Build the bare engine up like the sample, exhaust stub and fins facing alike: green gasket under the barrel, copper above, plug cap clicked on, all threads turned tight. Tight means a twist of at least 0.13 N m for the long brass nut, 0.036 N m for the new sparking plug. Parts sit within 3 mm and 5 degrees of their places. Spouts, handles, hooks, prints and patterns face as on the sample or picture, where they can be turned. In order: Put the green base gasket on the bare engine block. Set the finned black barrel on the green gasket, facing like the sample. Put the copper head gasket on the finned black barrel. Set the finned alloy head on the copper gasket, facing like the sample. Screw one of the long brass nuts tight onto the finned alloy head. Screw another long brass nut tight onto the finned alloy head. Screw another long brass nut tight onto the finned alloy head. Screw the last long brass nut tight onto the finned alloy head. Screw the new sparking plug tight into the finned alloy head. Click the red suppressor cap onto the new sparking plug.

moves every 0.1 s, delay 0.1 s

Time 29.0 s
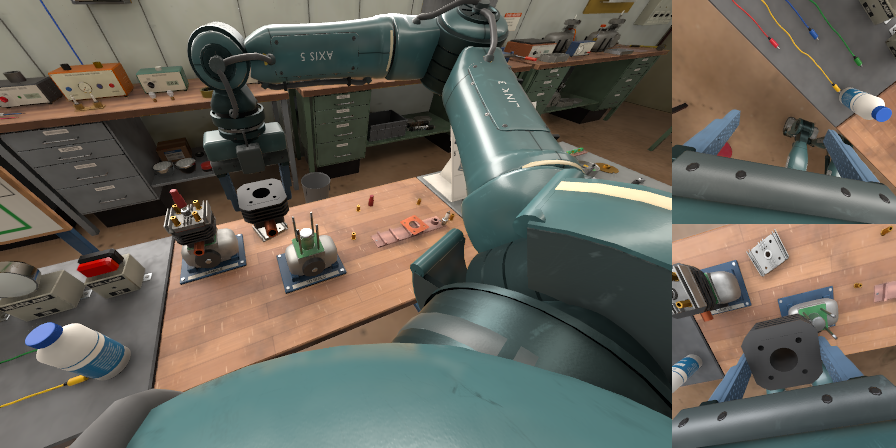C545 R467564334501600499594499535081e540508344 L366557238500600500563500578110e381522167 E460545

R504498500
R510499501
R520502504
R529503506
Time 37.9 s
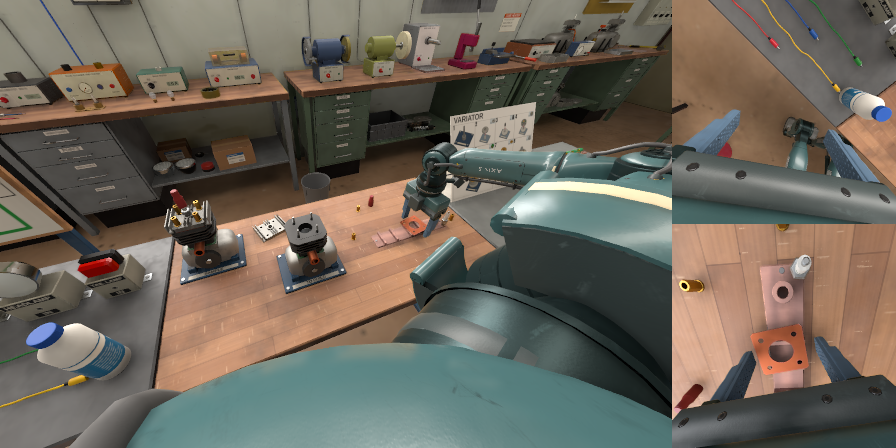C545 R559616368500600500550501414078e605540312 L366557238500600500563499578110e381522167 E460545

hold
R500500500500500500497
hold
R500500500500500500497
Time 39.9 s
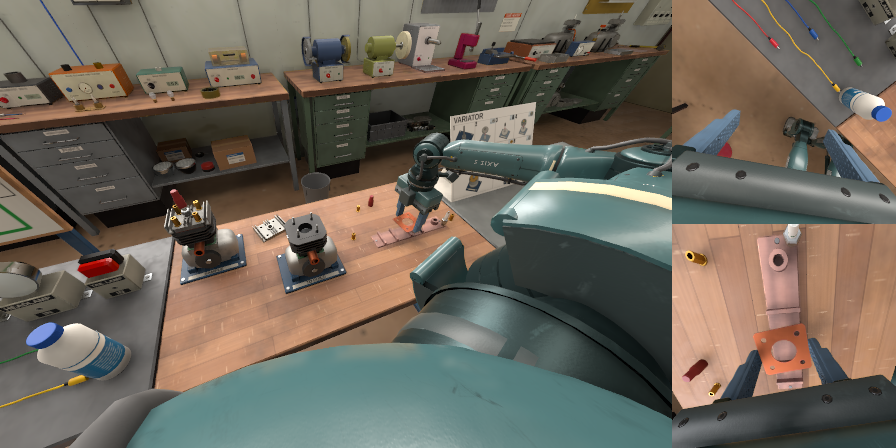C545 R549608364500600501547501412062e604539314 L366557238500600500563499578110e381522167 E460545

R454470479499504500500
R454470479499504501500
R454470480500504500500
R454470480500504500500
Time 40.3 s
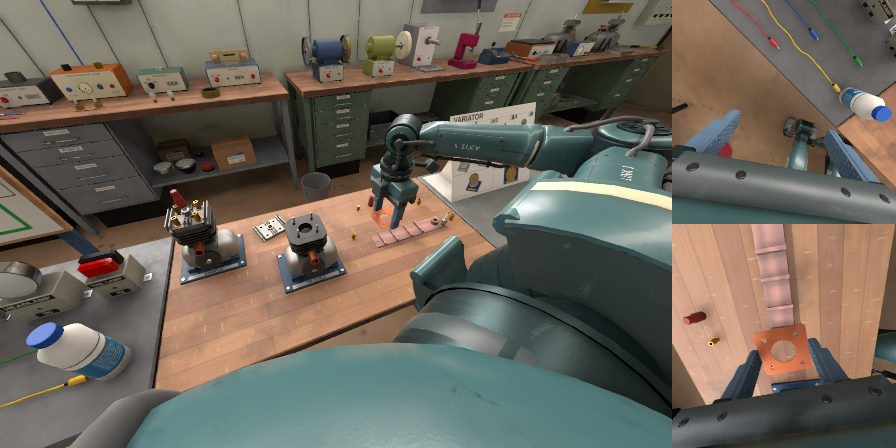C545 R530596356500600500543500410062e598535322 L366557238500600500563500578110e381522167 E460545

R454470479499503500500
R455471480499503500500e467478525
R457472481500504500500e466473522
R461474483
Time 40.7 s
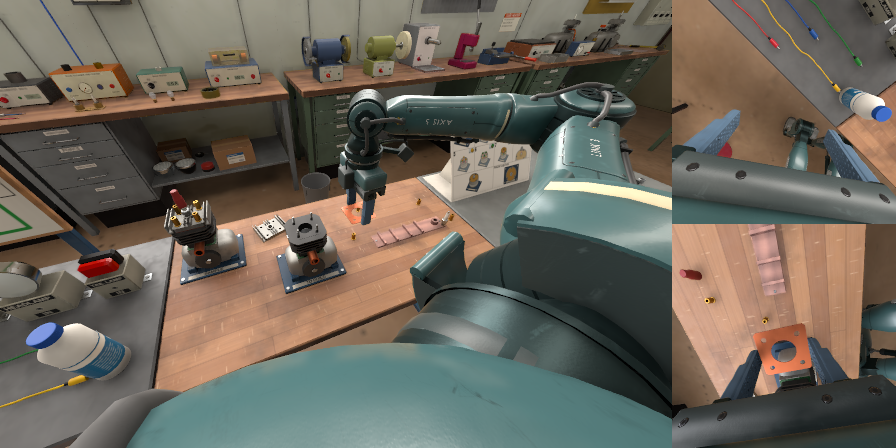C545 R511583348501600500538500407062e586528333 L366557238500600500563500578110e381522167 E460545

R472481487499502501500
R483489492
R492495497500501500500
R497498499
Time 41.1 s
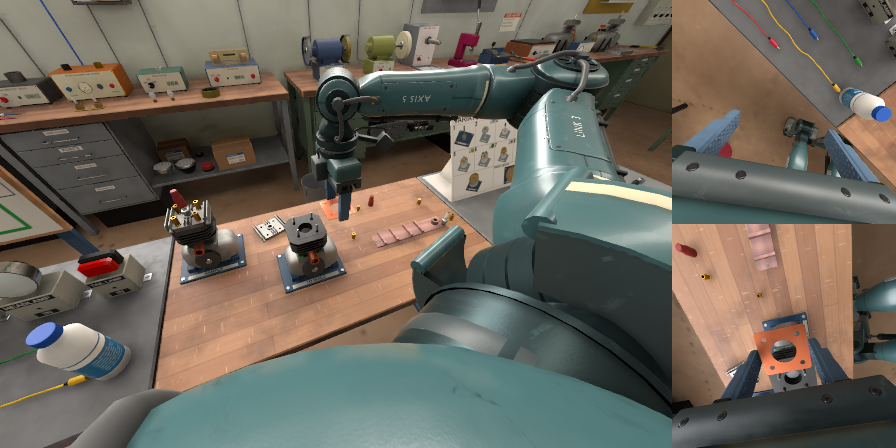C545 R500576343501600500535499406062e575520338 L366557238500600500563500578110e381522167 E460545

hold
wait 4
R501501501
hold
hold
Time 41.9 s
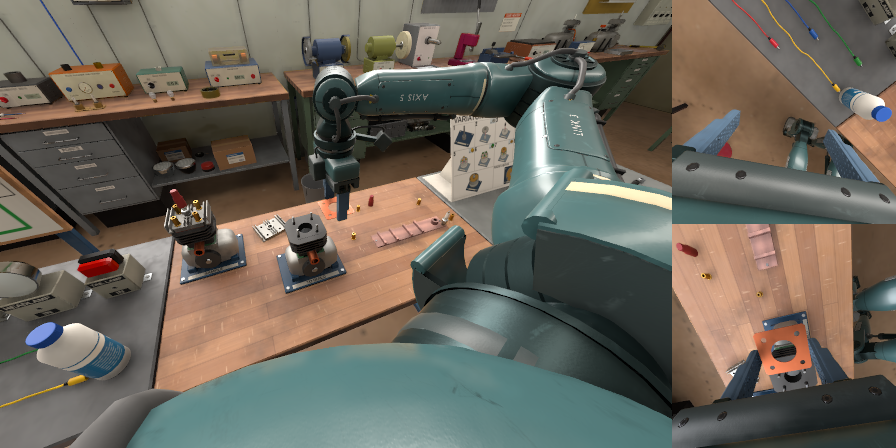C545 R500576343501600500535500406062e574520339 L366557238500600500563499578110e381522167 E460545

hold
R493501497
R487501495
R480502492
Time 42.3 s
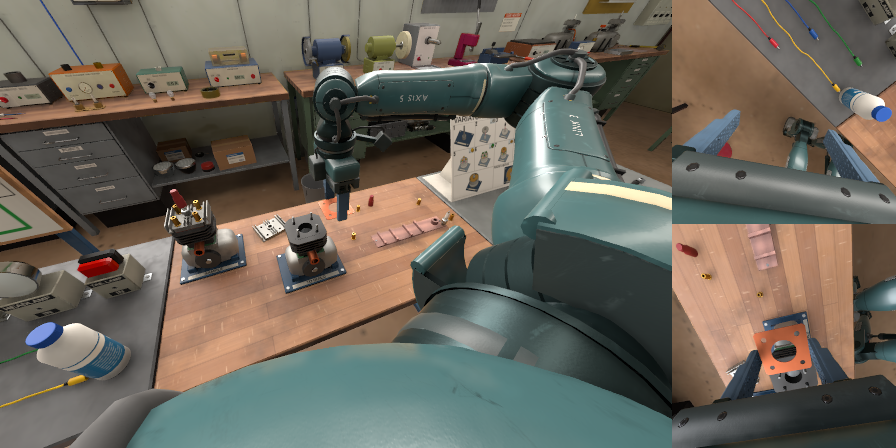C545 R499577343501600500535500406062e574519339 L366557238500600500563499578110e381522167 E460545

R476503491
R474503490499500501500
R474503490
R480505492
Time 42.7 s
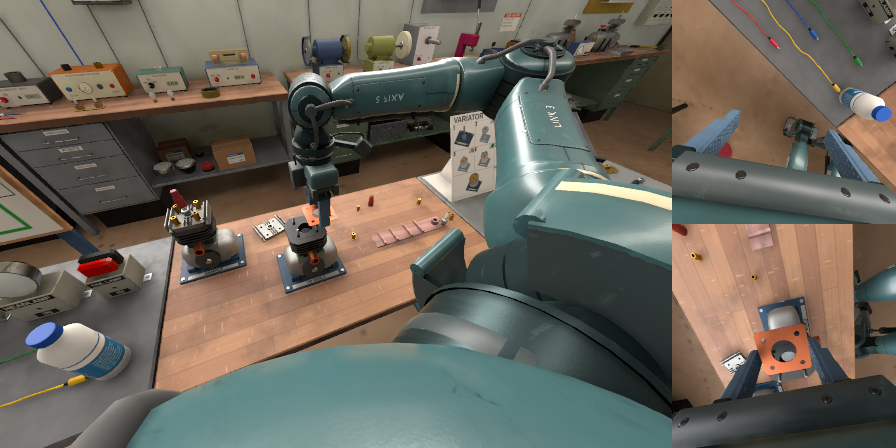C545 R490578340501600500535499406062e564517343 L366557238500600500563499578110e381522167 E460545

R486508495
R493510498
R497511499
R500512500
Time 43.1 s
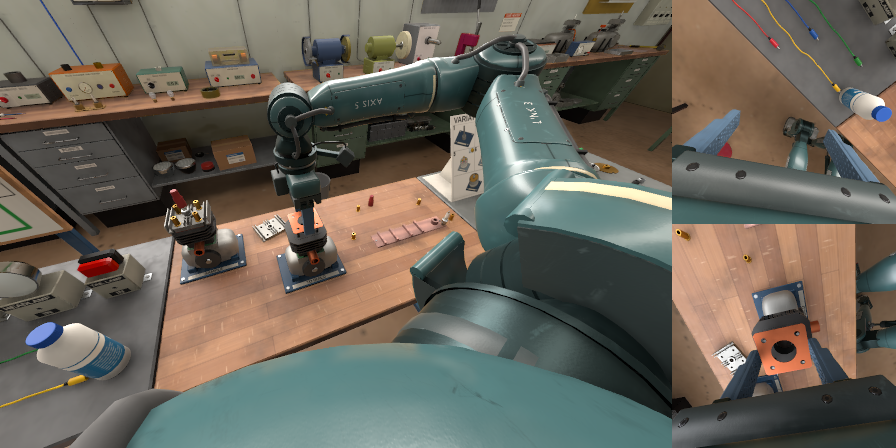C545 R484581337501600499535499406062e557517345 L366557238500600500563499578110e381522167 E460545

R500511501
R500507501
hold
hold
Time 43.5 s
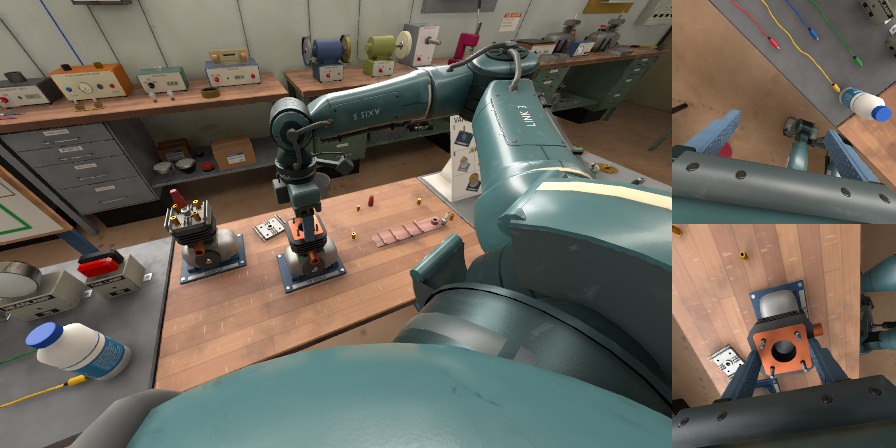C545 R484585337501600499535499406062e557518345 L366557238500600500563499578110e381522167 E460545

R500500500500501500510
hold
hold
hold
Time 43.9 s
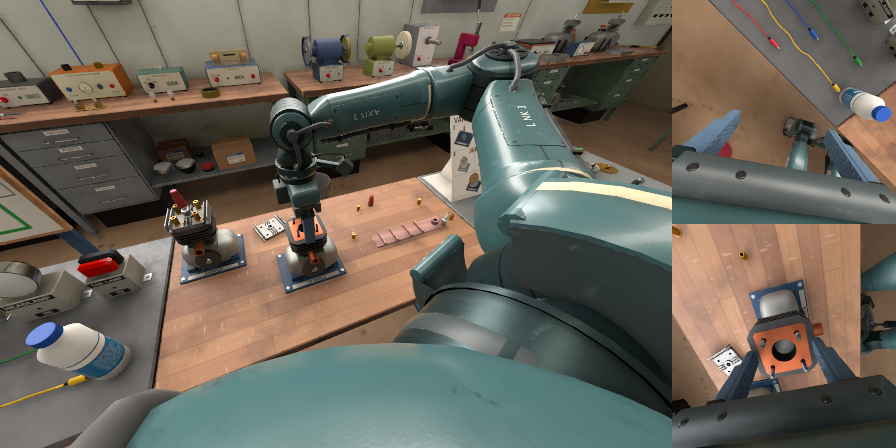C545 R484585337500600499534499406072e557518345 L366557238500600500563499578110e381522167 E460545

R500499500
R500493500e501495499
R500484501500501500505e501491498
R499471502500509500500e501485496
R495465505500519500509e498486497
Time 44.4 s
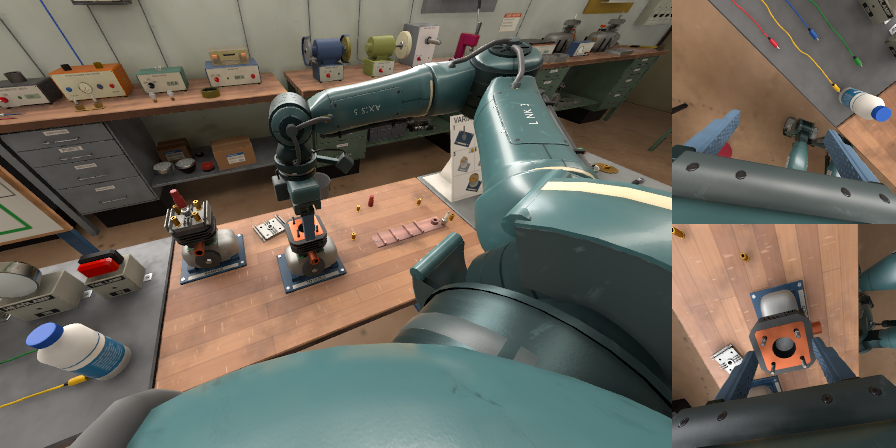C545 R484582337500600499534499406073e557517345 L366557238500600500563499578110e381522167 E460545

R483481516500526500500e485492501
R470505529500530500505e470496504
R462521537500530500500
R461525538500529500505
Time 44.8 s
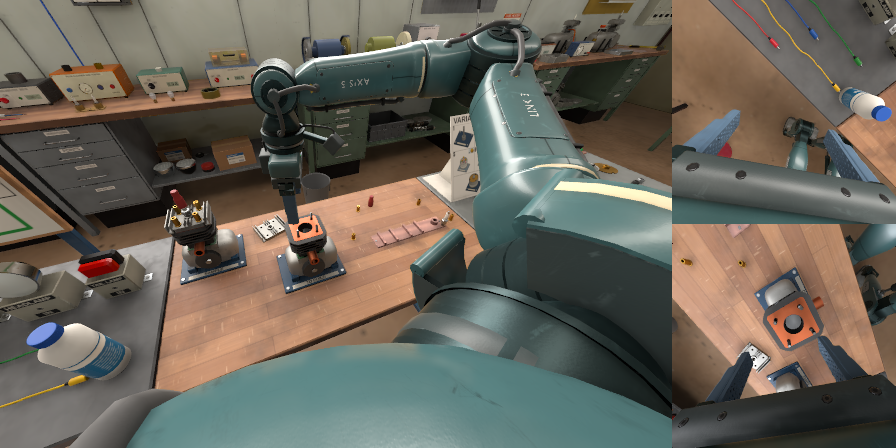C545 R477575344500600499501499400087e551512345 L366557238500600500563500578110e381522167 E460545

R462526537500528500500
R463528537501527501504
R464531535501528501500
R467535532501529501500
